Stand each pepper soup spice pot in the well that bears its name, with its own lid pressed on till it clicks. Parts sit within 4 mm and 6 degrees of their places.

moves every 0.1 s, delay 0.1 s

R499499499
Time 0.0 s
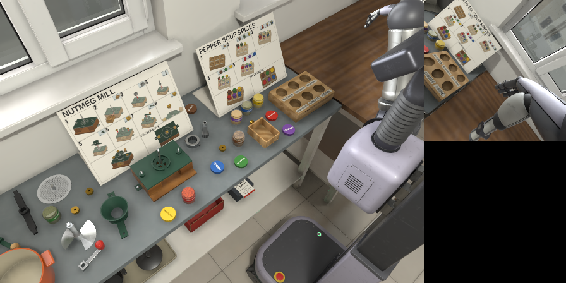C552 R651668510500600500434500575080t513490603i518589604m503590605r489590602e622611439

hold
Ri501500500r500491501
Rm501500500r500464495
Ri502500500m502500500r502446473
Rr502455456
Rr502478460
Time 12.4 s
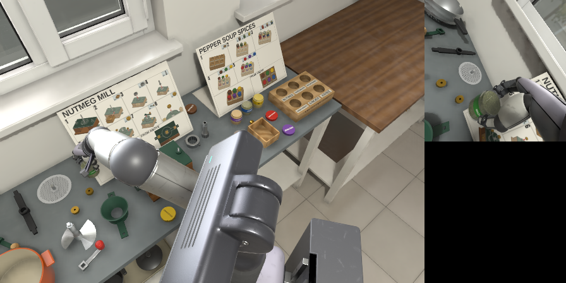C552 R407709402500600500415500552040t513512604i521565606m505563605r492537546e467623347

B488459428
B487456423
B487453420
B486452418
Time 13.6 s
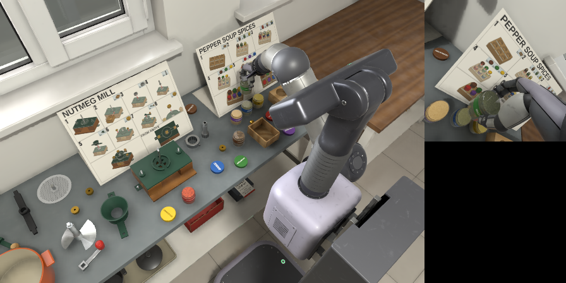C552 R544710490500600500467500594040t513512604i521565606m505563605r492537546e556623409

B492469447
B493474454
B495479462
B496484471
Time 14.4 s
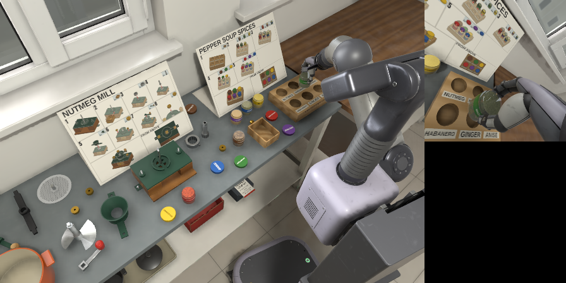C552 R592709496500600500486500599040t513512604i520565605m505563605r492537546e583623414

hold
hold
R499499505
R497499514
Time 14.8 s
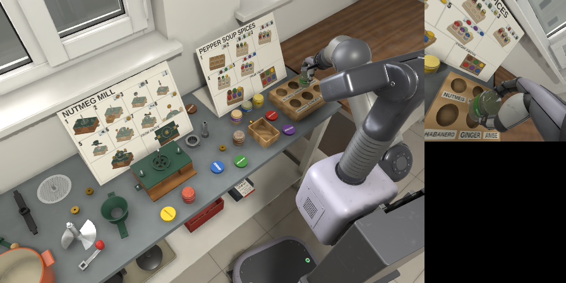C552 R592709496500600500486500599040t513512604i520565605m505563605r492537546e583623415

R495499526
R494502536500499500500
R494512542
R494524543
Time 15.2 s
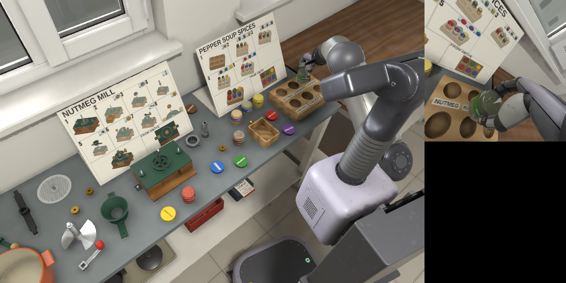C552 R590710506500600500486500599040t513512604i520565605m505563605r492537546e582632422

R496535533t503533491i498481496m500486496
R497540521t503536488i498480495m500484495
R498535509t504540486i498478494m500483494e504526514
R499526503i497478494
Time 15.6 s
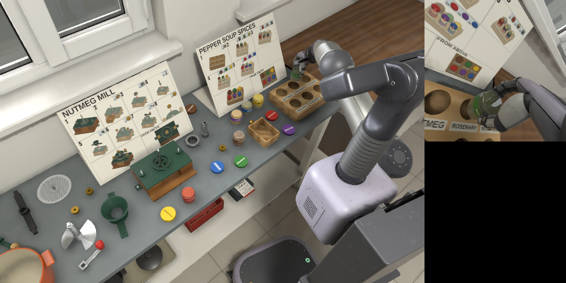C552 R589722517500600499485501599039t513512604i520565605m505563605r492537546e584645430

R499514500t503537488i497479495m500484495
Rt502529492i497484496m500488496
Rt502528493i498484497m500489497
Rt502527493i498485497
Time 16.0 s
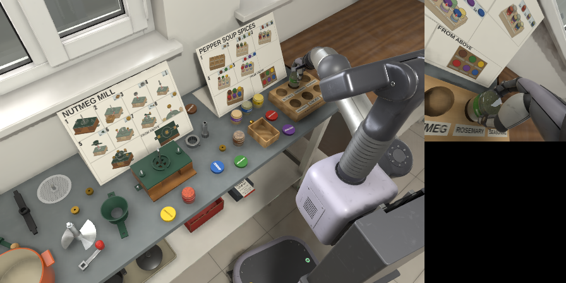C552 R589728518500600500485500599040t513512604i520565605m506563605r492537546e584647431

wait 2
R500499499
R501500500t502528493i498484497
R501501500
R501502500
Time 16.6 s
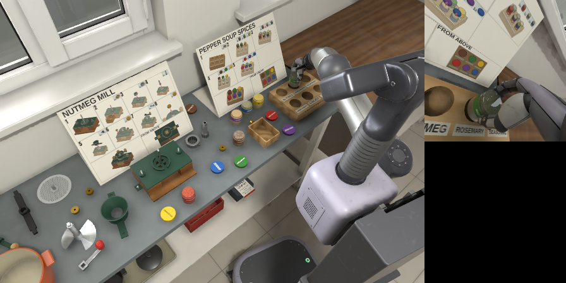C552 R589728518500600500486500599040t513512604i520565605m506563605r492537546e585647431

R500504499
R500505499
R499506499
R499505499
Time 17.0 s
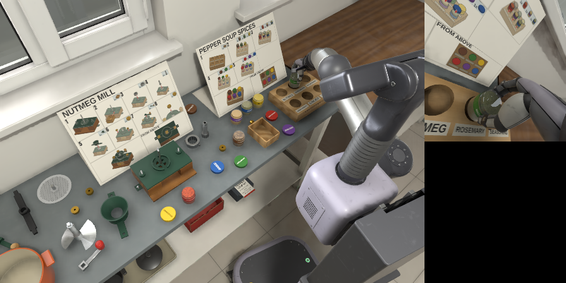C552 R590730518500600500485500599040t513512604i520565606m506563605r492537546e585649432

R499505499
R500505498
R500506498
R500506499
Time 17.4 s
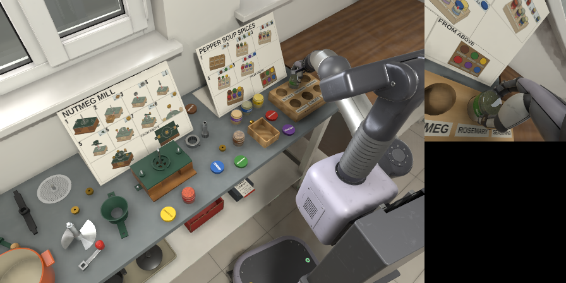C552 R590732518500600500485500599040t513512604i520565606m506563605r492537546e586650433

R500506499
R499505499
R499505499
R499505499
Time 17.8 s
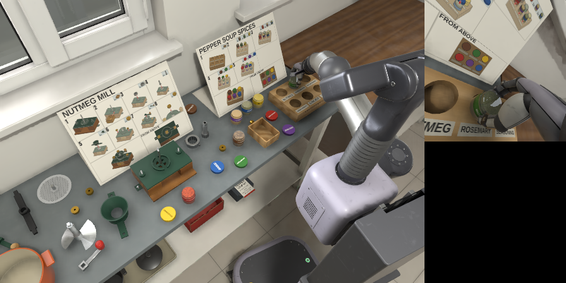C552 R590734518500600500485500599040t513512604i520565606m506563605r492537546e586651433

hold
hold
Rt503532491i498482496m500486496
Rt504536489i497480495m499484495
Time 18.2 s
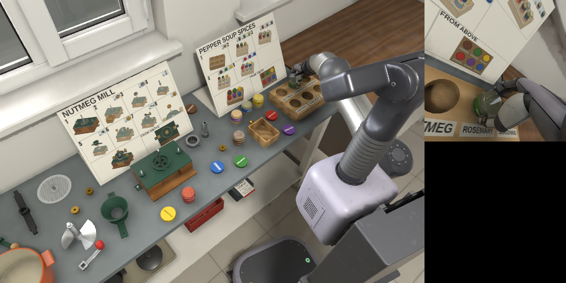C552 R590735518500600500486500599040t513512604i520565605m506563605r492537546e586651434

Rt504539486i497478494m499483494
hold
hold
Re506497501
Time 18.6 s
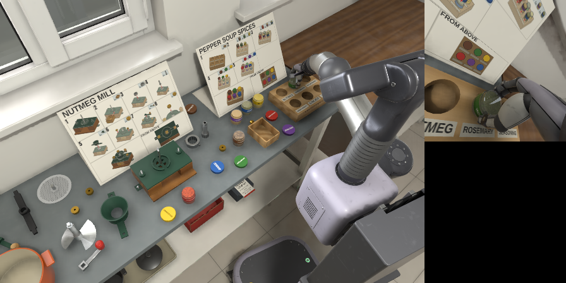C552 R590735518499600500485500599039t513512604i519565605m504563605r492537546e586651434

Rt503530492i499483496m500487496
R500499499t501511499i499494499m500496499e508496502
R500498499t500499500i500501500m500501500
Rt500498500i499502500m500502500
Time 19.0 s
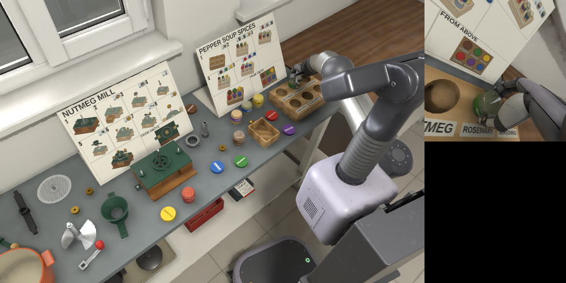C552 R590735518500600500485500599041t513510605i520566605m504563605r492537546e589650434

R500496499t500497499i500503500m500503500
R499490497500499500500t500497499i500504500m500504500
R496483495t500489500i500512500m500512500r500499504
R488476487500498500500m501513500r500499505
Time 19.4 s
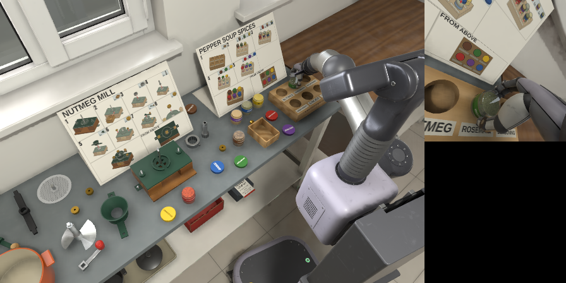C552 R589733518499600500485500599052t513506604i520572605m504569605r492536547e589648433

R480472477500497499500t499493500i500507500r500500505
R469473466500495499500r500499505
R462479458500494500500
R458486453500493500500r500498503
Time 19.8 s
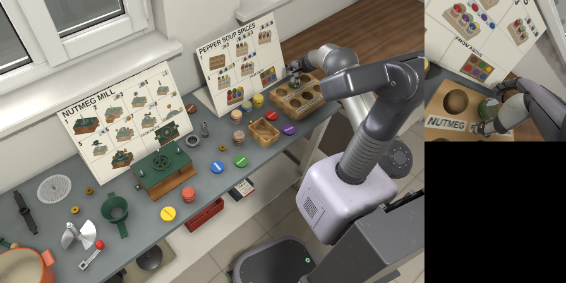C552 R580724508500600500480500598067t513499604i520579605m505579605r492535553e585636426

R457492451500492500500t500501500r500499502
R457495450500491500500
R456498450499491500500
R456499451499490500500e518483492
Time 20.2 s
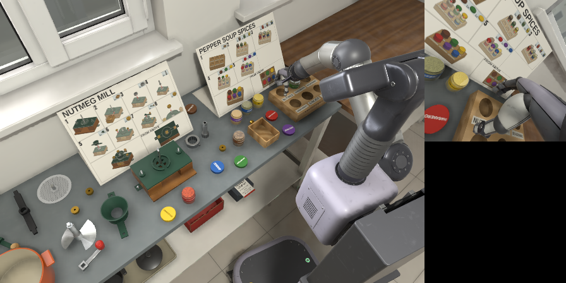C552 R565722492500600501470499596067t512500604i520579605m505579605r492534555e588626420

R456500451499490500500e517488496
R456499451500490500500
R456499451500490500500
R455499451500490500500
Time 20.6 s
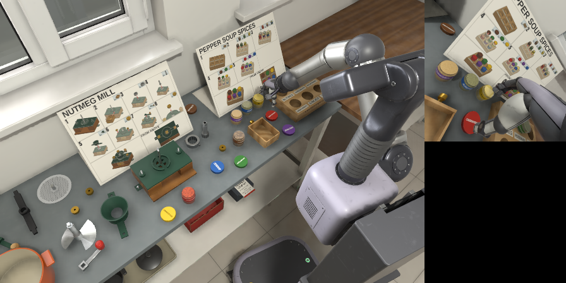C552 R550722475500600501459500591067t512500604i520579605m505579605r492534555e593622418

R455500450499490500500
R456503451500491500500
R457507452500492501500
R461513457500493501500e483510501
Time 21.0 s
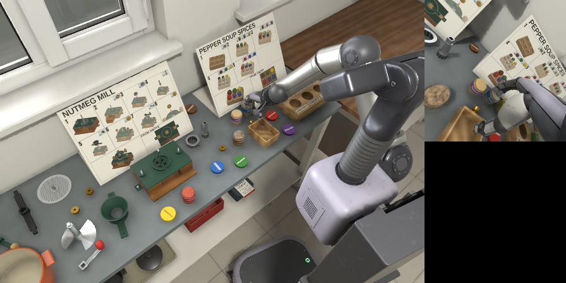C552 R534723458500600501450500586067t512500604i520579605m505579605r492534555e587621415

R466518463499494501500e483514505
R477521474499496500500e486517508
R487520485
R495513493500499500500
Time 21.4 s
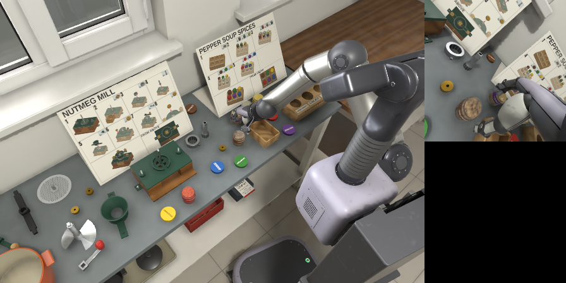C552 R525730448500600500445500583067t512500604i520579605m505579605r492534555e581626417

R498506498
hold
hold
hold
hold
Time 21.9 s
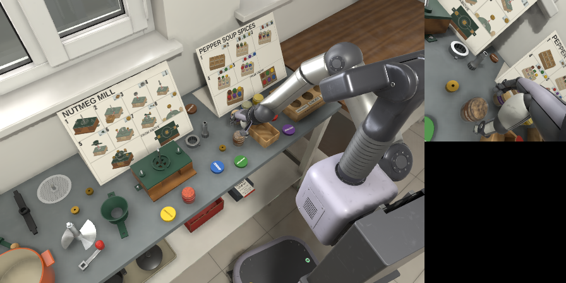C552 R524732448500600500444500583067t512500604i520579605m505579605r492534555e581628418

hold
R500500500
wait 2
R500500499e507504508
Re520512521
Re532522532
Re538530537
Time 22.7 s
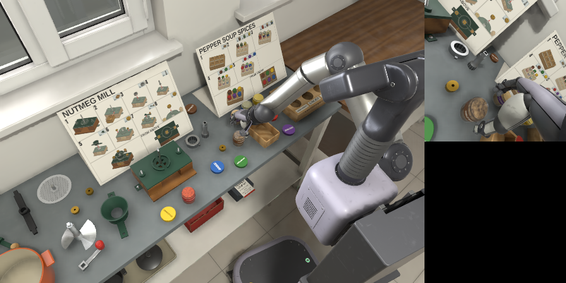C552 R524732448500600500444500583067t512500604i520579605m505579605r492534555e586631423

Re538537535
Re537542532
Re534546527
Re532549523
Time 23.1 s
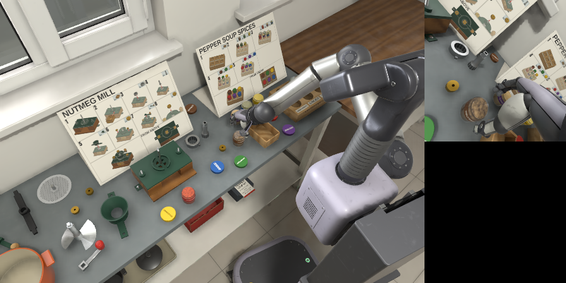C552 R524732448500600500444500583067t512500604i520579605m505579605r492534555e599645435

Re528551518
Re526554514
Re521554509
Re516545505
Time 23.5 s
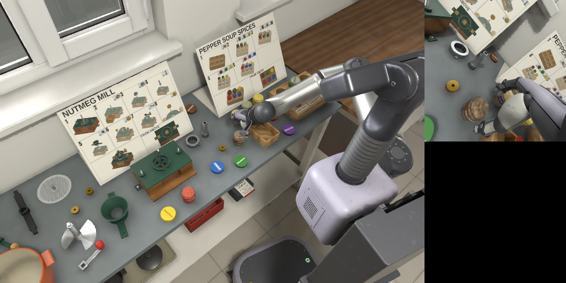C552 R524732448500600500444500583067t512500604i520579605m505579605r492534555e608663440

hold
R500500499
hold
hold
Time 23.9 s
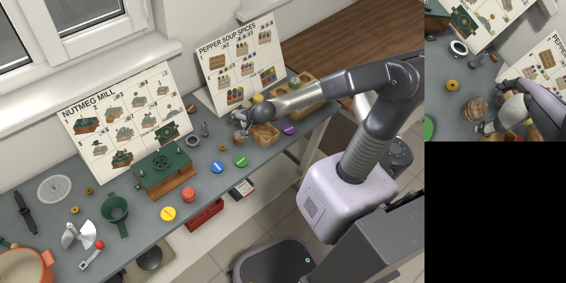C552 R525732448500600500444500583067t512500604i520579605m505579605r492534555e611670440

hold
R499506499
R498514499
R498522499
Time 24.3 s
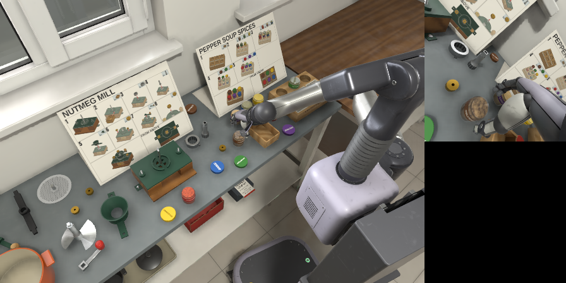C552 R524734448500600500444500583067t512500604i520579605m505579605r492534555e610670440

R499524499
R500521499e496515499
R500516498
R500509499
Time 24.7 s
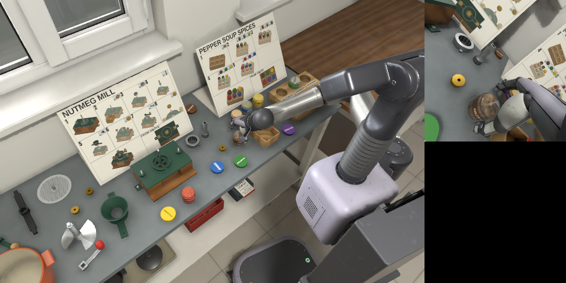C552 R524742448500600500444500583067t512500604i520579605m505579605r492534555e609675440

R500504499
hold
hold
hold
Rt500510501i500492500m500492500
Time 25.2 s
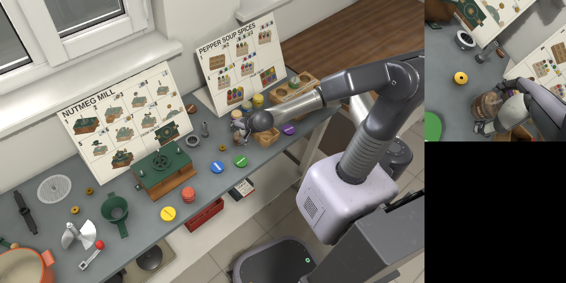C552 R524743448500600500444500583067t512500604i520579605m505579605r492534555e609676440

Rt500514501i500489500m500488500
Rt500513500i500489500m500488500
Rt500510500i500489500m500488500
Rt500505500i500490500m500493500
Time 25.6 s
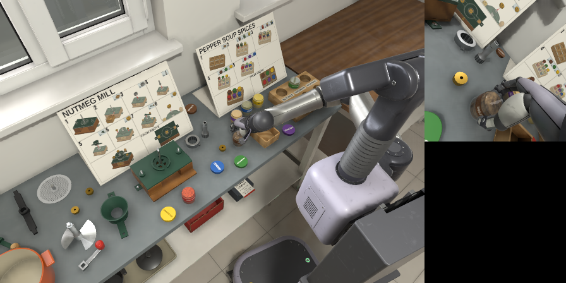C552 R524743448500600500444500583043t513511605i520568606m505567606r492534555e609676440

Rt501512498i500495499m500495498r500500499
Rt502529493i499490498m500490496r500500497
Rt504540486i498484496m500484494
R499495499t504537487i498482496
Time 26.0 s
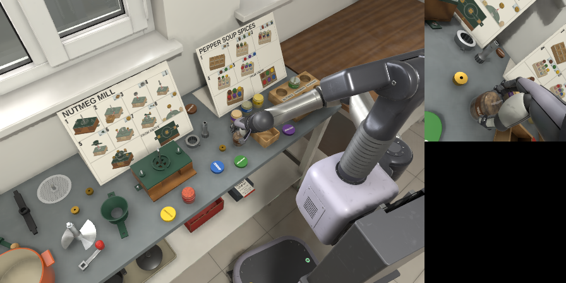C552 R524743448500600500444500583040t513514604i520567605m505566605r492534553e609676440

R499488500t504539485i498478495m499479493r500500498
R501477502r500500498
R504465505500501500500r500500498
R511457511500502500500r500500498
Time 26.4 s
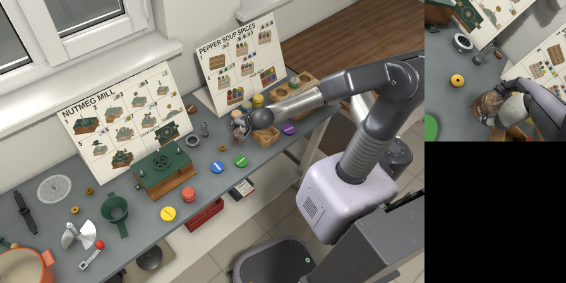C552 R525737449500600500445500583040t513514605i520567605m504566605r492534551e610672440

R519455522500504500500e523478498
R527462532500506500500r500501498e531483497
R534473540500508500500e532492496
R538484545500510500500
